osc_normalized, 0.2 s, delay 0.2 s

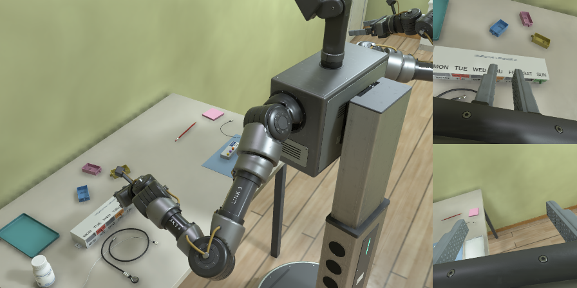R 244 -534 469, 94 3 -34, 4 -100 1, 110. L 454 517 180, 83 -4 -55, 0 -100 7, 22. Base. Camera -536 1052 1136, 58 -57 -59, -72 -70 -3

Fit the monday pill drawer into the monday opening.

[0.000, 0.000, 0.000, 0.000, 0.000, 0.000, -1.00, 0.002, 0.149, -0.201, 0.026, 0.082, 0.101, 0.60, 0.000, 0.000, 0.000]
